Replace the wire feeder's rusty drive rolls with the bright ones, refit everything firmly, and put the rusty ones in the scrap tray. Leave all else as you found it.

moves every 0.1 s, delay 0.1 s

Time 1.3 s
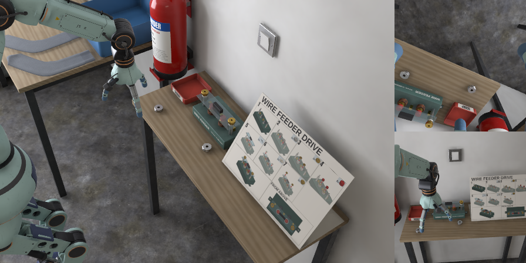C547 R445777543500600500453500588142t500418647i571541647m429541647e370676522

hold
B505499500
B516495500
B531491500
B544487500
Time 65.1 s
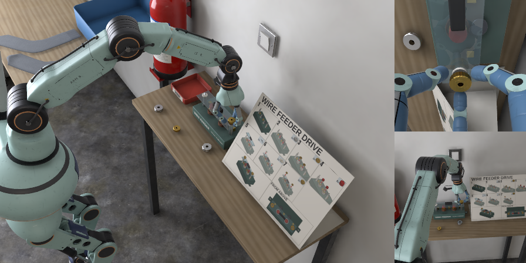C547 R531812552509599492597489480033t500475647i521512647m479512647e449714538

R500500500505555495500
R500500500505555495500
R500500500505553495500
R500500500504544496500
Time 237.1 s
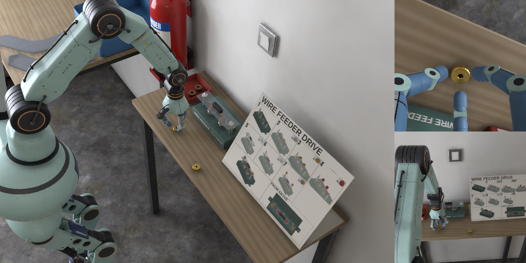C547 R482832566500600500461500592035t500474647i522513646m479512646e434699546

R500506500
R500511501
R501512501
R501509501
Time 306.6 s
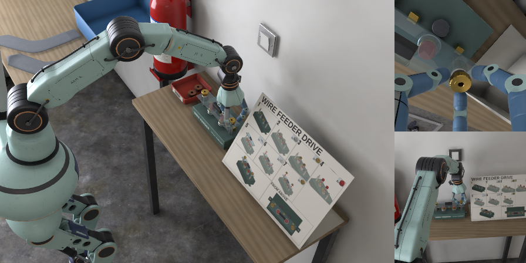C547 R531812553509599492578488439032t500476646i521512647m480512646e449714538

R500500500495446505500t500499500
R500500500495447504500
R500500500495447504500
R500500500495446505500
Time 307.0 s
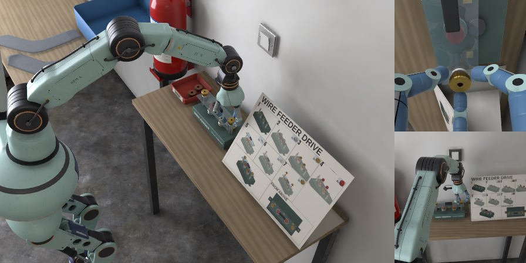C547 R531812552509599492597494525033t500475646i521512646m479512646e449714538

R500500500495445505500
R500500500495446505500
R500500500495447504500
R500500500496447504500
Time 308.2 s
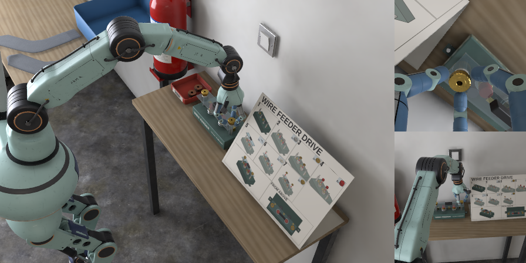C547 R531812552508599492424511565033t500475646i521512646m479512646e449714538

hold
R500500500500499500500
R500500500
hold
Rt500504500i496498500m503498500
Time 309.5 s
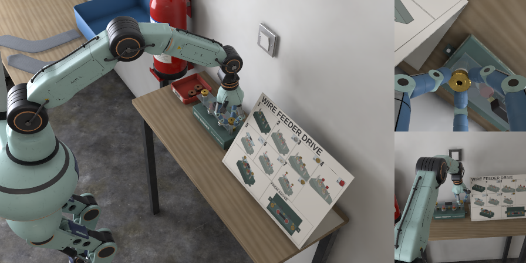C547 R531812552509599492444512582022t500480646i516509646m484510646e449714538

R500500500505549496500t500511496i487493494m512492494
R500500500504552496500t500512495i485493492m513491493
R500500500505555495500t500513494i483492491m515490491
R500500500505556495500t500514493i481490489m517488489
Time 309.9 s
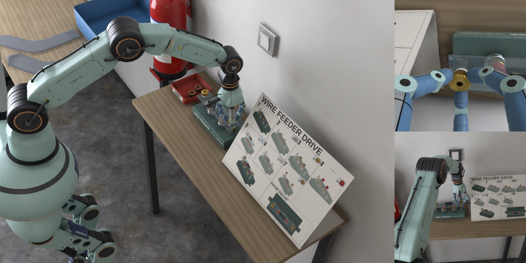C547 R531812552509599492528505596020t500482646i515509646m485510646e449714538

R500500500505556495500t500515493i481490489m518488489
R500500500505556495500
R500500500505555495500
R500500500505555495500
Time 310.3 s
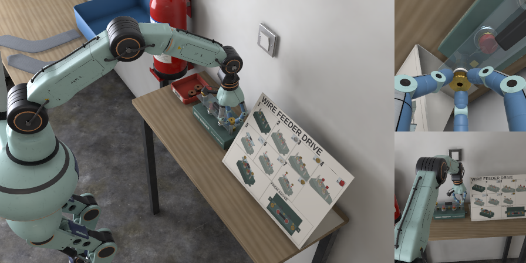C547 R531812552508599492585497553020t500482646i515509646m485510646e449714538

R500500500505556495500i481490489m519487488
R500500500505555495500
R500499500505556495500
R500499500505556495500
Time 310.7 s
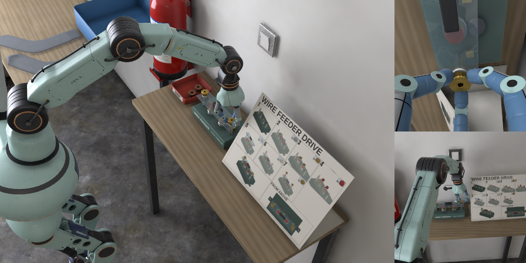C547 R531812552508599492596490473020t500483645i515509646m485511646e449714538

R500500500505556495500
R500499500505555495500
R500499500505556495500
R500500500504555495500t500513494i479490488m518486488
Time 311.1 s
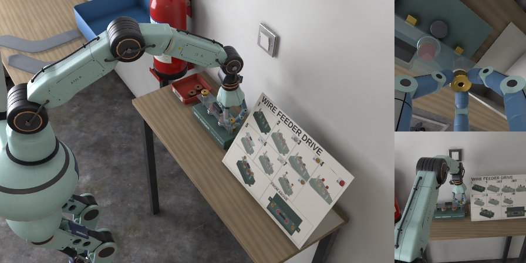C547 R531812552508599493542490410020t500483645i516509646m485511646e449714538

R500500500504555495500
R499499500504554495500
R499499500504545496500
R500500500503534497500
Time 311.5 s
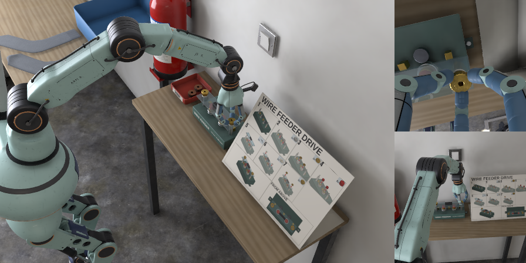C547 R531812552508599493462496408020t500482646i516509646m486511645e449714538

R500500500501518498500
R500499501500506499500t500511495i481492489m514488491
Rt500509497i484494492m511490494
hold
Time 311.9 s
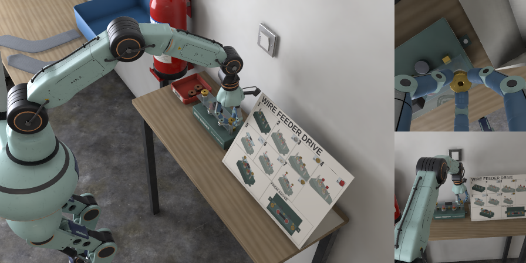C547 R531812552508599492452497412020t500482646i516509646m485511645e449714538

Rt500507497i487495494m509492495
R500500500500498500500t500503498i495498498m504497498
R499500500499495500500t500499500i501500500m500501500
R499500500498486501500t500497500i503501500m498502500
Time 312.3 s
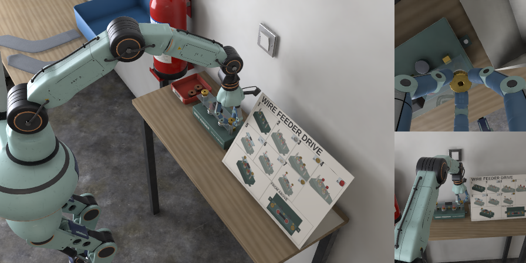C547 R531812552508599492458496409024t500481646i517511647m484511646e449714538

R500501501497474502500t500496500i503501500m497502500
R500501500497461503500i502501499
R500500500496451504500t500499500
R500500500495448504500i502501500m499500500
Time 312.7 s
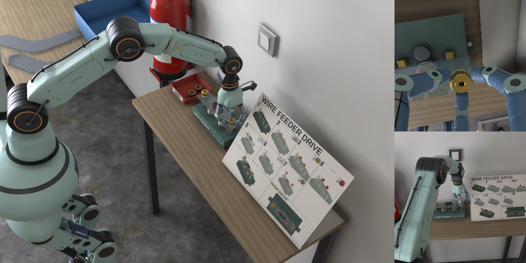C547 R531812552509599492509491401029t500477646i520512647m482513646e449714538

R500500500495447505500t500499500m498500500
R500500500495446505500
R500500500496446505500m498500501
R500500500496447505500t500499501
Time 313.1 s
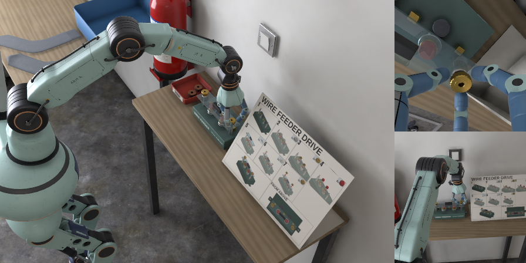C547 R531812553508599492579489439032t500477646i521512647m480513646e449714538

R500500500495447504500
R500500500495447504500t500499500
R500500500495447505500m500499500
R500500500495446505500
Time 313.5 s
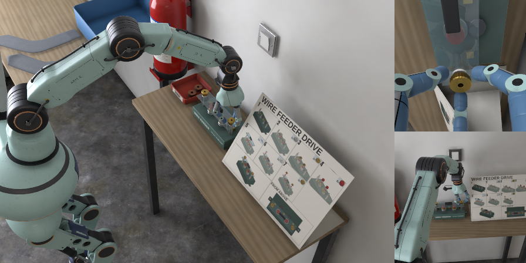C547 R531812553508599492599493515033t500476646i521512647m479513647e449714538

R500500500496446505500
R500500500496446505500
R500500500495446504500
R500500500495447504500
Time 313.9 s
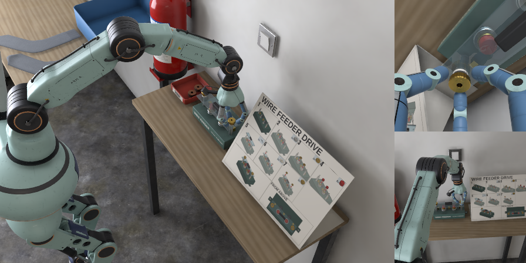C547 R531812553509599492557502582033t500475646i521512647m479512647e449714538

R500500500495447505500
R501500500495446505500
R500500500496446504500
R500500500496446504500
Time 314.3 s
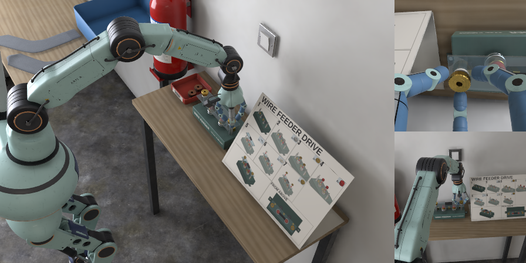C547 R531812553508599492480509597033t500475646i521512647m479512647e449714538

R500500500495448504500
R500500500496456504500
R500500500497467503500
R500500500498483501500
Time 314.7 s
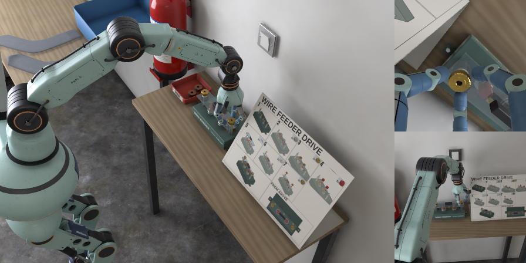C547 R531812553508599492424511564033t500475646i521512647m479512647e449714538

R500500500499495500500
R500500500500499500500
hold
hold
hold
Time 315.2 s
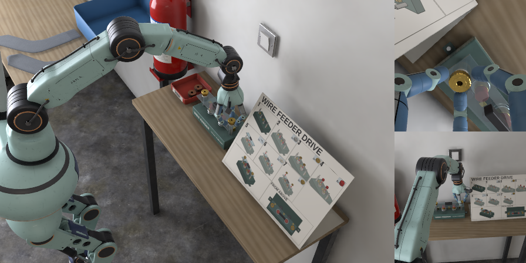C547 R531812553508599492421511560033t500475646i521512647m479512647e449714538

hold
R500500500500501500500t500504500i495497500m505497500
R500500500500502500500
R500500500500504500500t500504501i495497500m505497500
R500500500501506499500t500504500i495497499m505497499
R500500500501511499500t500501500i497499499m502499499
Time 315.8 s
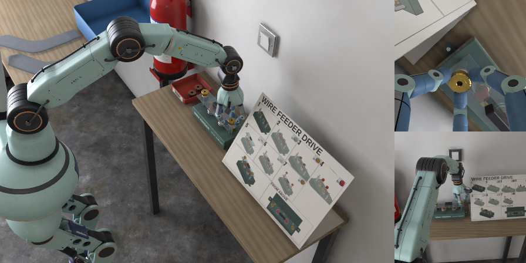C547 R531812553508599492424511563025t500479647i517510647m483510647e449714538

R500500500502518499500t500507497i490495495m509495495
R500500500503530497500t500513493i483491490m516490490
R500500500503541496500t500516491i479488487m520487487
R500499500504548496500m519488488
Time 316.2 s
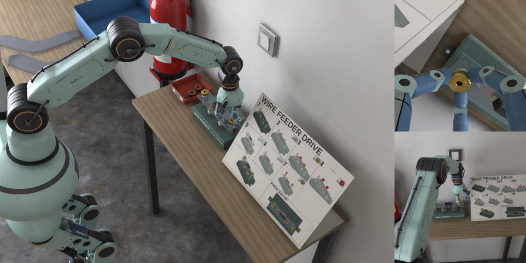C547 R531812552509599492451511587021t500481646i516509646m485509646e449714538

R500499500505553496500t500515493m520488488
R500499500505556495500i481489489
R500499500505556495500
R500499500505555495500
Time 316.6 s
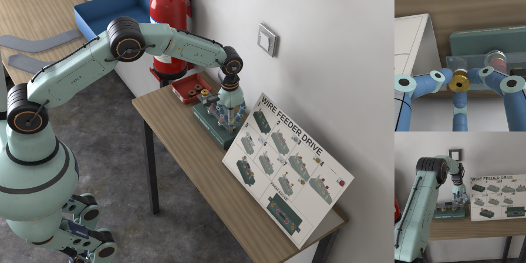C547 R531812552508599492529505596021t500481646i515509646m484509646e449714538

R500499500505555495500
R500499500505556495500
R499499500505556496500
R499499500505555496500
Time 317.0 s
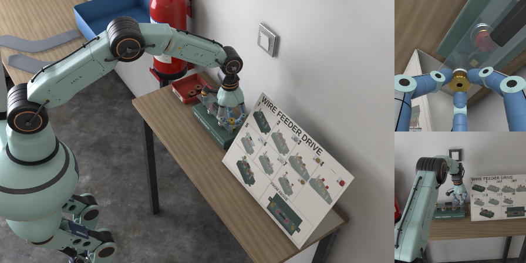C547 R531812552508599492590496543020t500482645i515509646m484509647e449714538

R500499500505555495500
R500499500504555495500
R500499500505556495500
R500499501505555495500
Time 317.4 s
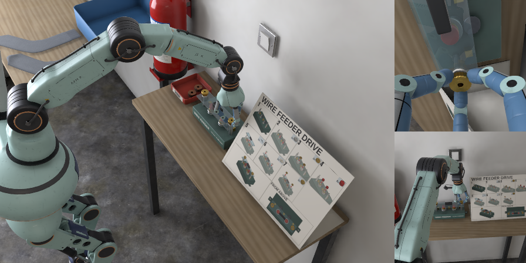C547 R531812552508599492592490462020t500482645i516509646m485510647e449715538

R500499501504555495500t500508497i485492492m514489491
R500500501504555495500i484493492
R499499500504555495500t500509496i482495491m514485490
R499499500505555495500t500511495i480496490m514482489
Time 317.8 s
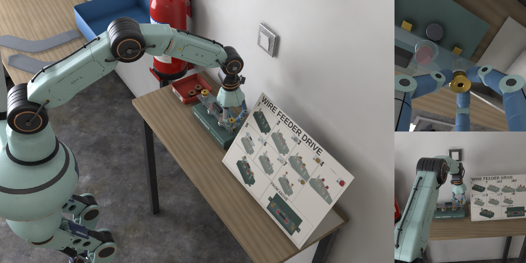C547 R532812552508599492533490406021t500482646i517506646m487513646e449714538

R500499501505553495500t500512494i478497489m514481489
R500499501504546496500t500513494i476496488m515480488
R499500501503535497500i476497488m514479488
R498499501501519498500i476500489m513477488
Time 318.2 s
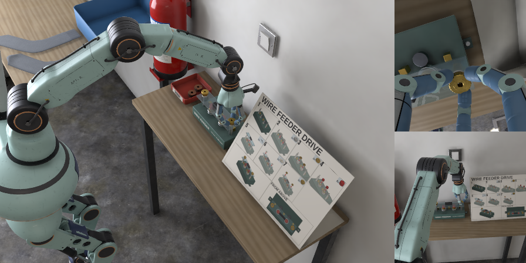C547 R532812552508599493457497410020t500482645i517503646m489515646e449714538

Ri476502489m512475488
hold
Ri475503489m511474488
Rt500510496i481499492m511481491
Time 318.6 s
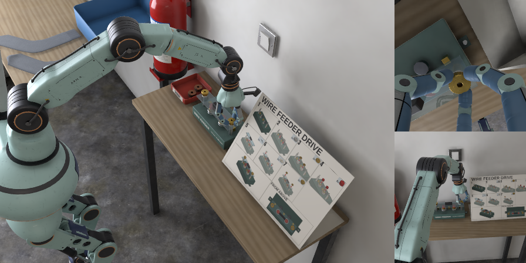C547 R532812552509599492453497412020t500482645i517504646m489514646e449714538

Rt500504499i494500498m504494498
Rt500499500i501500500m499501500
Rt500497500i502502500m497501500
R499500501t500495500i503503500m495501500
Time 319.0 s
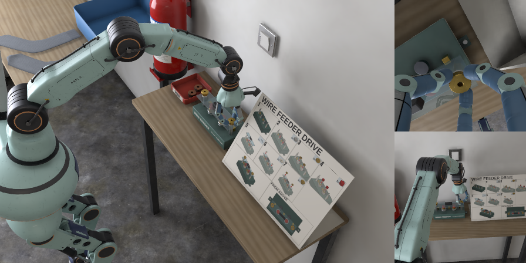C547 R532812552509599492452497412024t500481646i520503646m489516646e449714538

Rt500487500i510510499m485504500
Rt500490500i511512499m485502500
Ri507510500m489500501
Ri501505501m495498501
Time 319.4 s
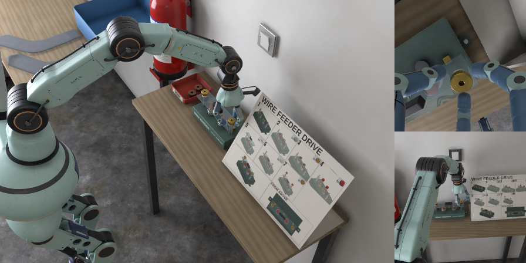C547 R531812553509599492452497412046t500469646i529513646m475518646e449714538

Rt500499501
R500499500m500499500
R500492500
R499483499
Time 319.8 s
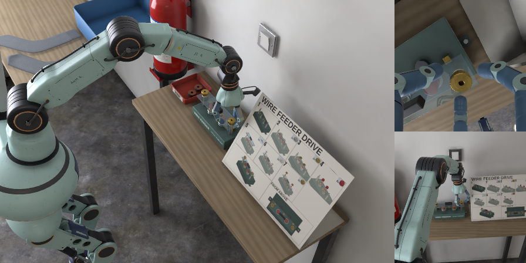C547 R531811553509599492453497412049t500468647i528516647m472516647e448713538

R490474496500496501500
R480468492500490502500
R470467487501485503500
R462472483502482505500
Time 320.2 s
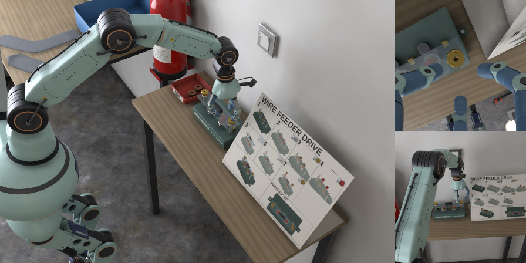C547 R521797549507600494468497405049t500468647i528516647m472516647e440702535

R458475482502481506500
R456476482502480506500
R458477483502482505500
R462480485502486504500
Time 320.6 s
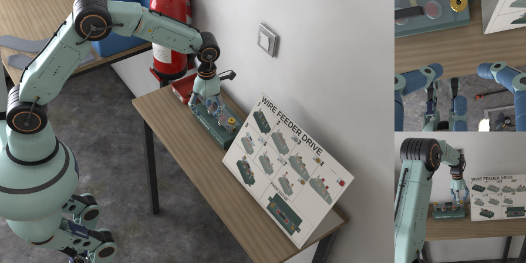C547 R503786541502600499495499400049t500468647i528516647m472516647e426687530

R472485488501490503500
R481490492501494502500
R491496496
R498499499
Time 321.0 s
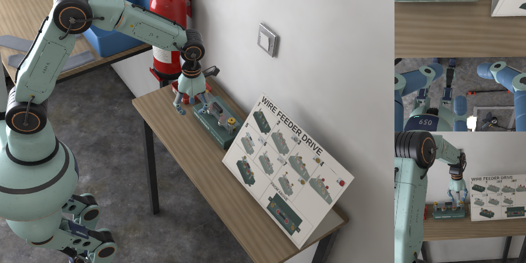C547 R496783538501600500503500400049t500468647i528516647m472516647e418682528

hold
R500500500
hold
hold
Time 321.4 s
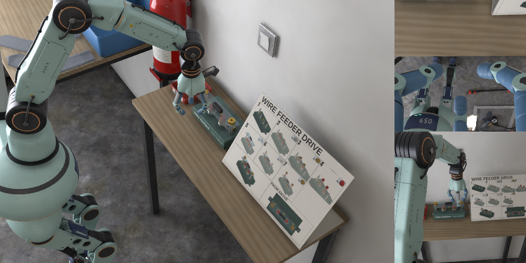C547 R496783538500600500503500400049t500468647i528516647m472516647e418682528

hold
hold
hold
hold
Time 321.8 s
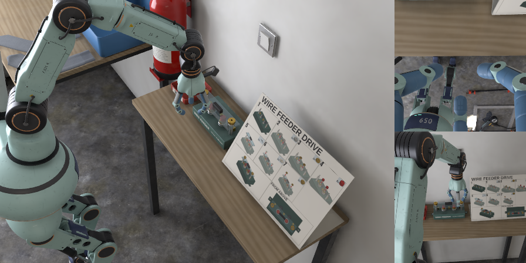C547 R496783538500600500503500400049t500468647i528516647m472516647e418682528

hold
hold
hold
hold
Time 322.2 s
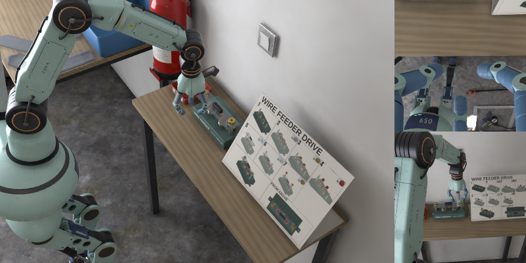C547 R496783538500600500503500400049t500468647i528516647m472516647e418682528

done
